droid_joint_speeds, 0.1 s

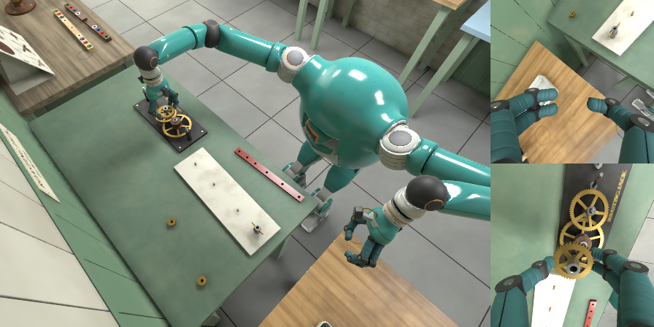R joints 106 86 -59 80 -82 105 3, 543 -421 145, 0 1 -100, -95 -32 0, 51, tips 0 -34 145, 12 34 147, -12 35 146. L joints 105 120 -47 130 -73 75 -97, 433 339 232, 53 -8 -84, -67 -66 -35, 38, tips 0 28 130, 12 -27 130, -12 -27 130. Torso joints 378. Base. Camera 744 322 956, -31 -40 -86, -79 62 0

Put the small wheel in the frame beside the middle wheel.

[-0.14, 0.23, 0.02, -0.43, -0.08, -0.06, -0.21, 0.71, 0.000, 0.000, 0.000, 0.000, 0.000, 0.000, 0.000, 0.000, 0.000, 0.00, 0.00, 0.01, 0.01, 0.00, 0.01, 0.01, 0.70, 0.000, 0.000, 0.000, 0.000, 0.000, 0.000, 0.000, 0.000, 0.000, 0.000, 0.000, 0.000, 0.00]
